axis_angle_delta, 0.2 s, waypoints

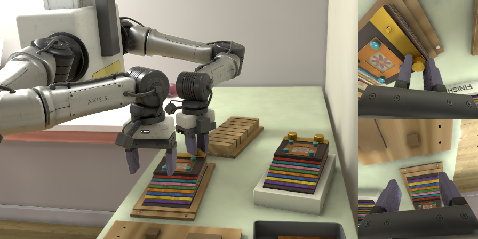R 327 -373 144, 0 0 -100, -100 0 0, 70. L 361 -86 73, 0 0 -100, 70 71 0, 24. Base. Camera 610 -1207 524, -24 92 -30, 97 23 -6

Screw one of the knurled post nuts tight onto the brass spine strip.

right position: 0.0 0.0 0.0
left position: 0.0 0.0 0.0; rotation: 0.00 0.00 -1.00 29.5; gripper: 0.0
base: 0.0 0.0 0.0
